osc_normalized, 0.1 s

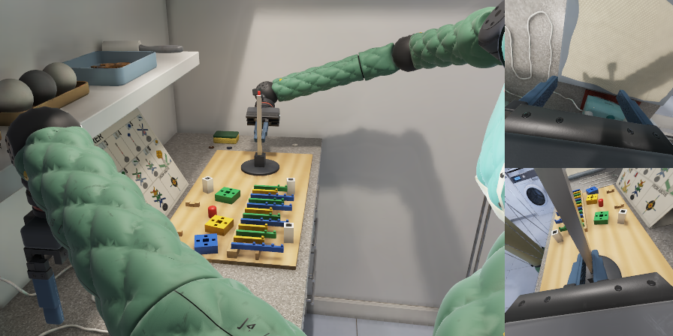R 671 -654 122, 3 87 -50, 100 -3 0, 13. L 807 303 245, 0 0 -100, 0 100 0, 110. Base. Camera 488 787 642, 13 -91 -40, -99 -14 -2

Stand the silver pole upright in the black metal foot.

[0.006, 0.003, -0.001, 0.000, 0.007, 0.001, 0.53, 0.000, 0.000, 0.000, 0.000, 0.000, 0.000, -1.00, 0.000, 0.000, 0.000]
